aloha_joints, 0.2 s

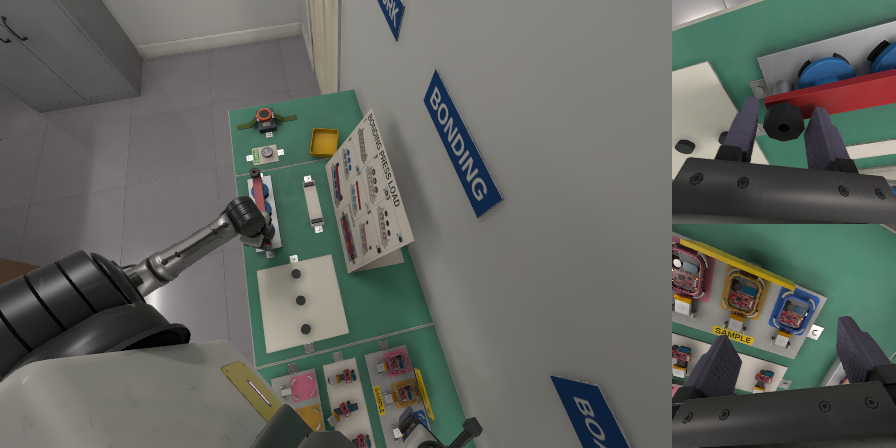R joints -44 2 3 139 0 -85 4, 160 -264 117, 18 -6 -98, -7 -100 5, 94. L joints -26 31 2 118 28 -90 131, 248 371 75, -1 0 -100, 88 48 0, 46. Torso joints 622. Base. Head 41 69. Camera 202 37 845, 27 24 -93, 65 -76 0
[-0.451, 0.538, 0.033, 2.065, 0.494, -1.573, 2.290, 0.49, -0.768, 0.041, 0.049, 2.428, 0.001, -1.484, 0.062, 1.00, 0.622, 0.000, 0.000, 0.000, 0.713, 1.199]

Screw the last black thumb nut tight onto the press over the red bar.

[-0.439, 0.411, 0.125, 2.061, 0.425, -1.634, 2.555, 0.29, -0.767, 0.040, 0.048, 2.427, 0.001, -1.484, 0.062, 1.00, 0.622, 0.000, 0.000, 0.000, 0.712, 1.199]
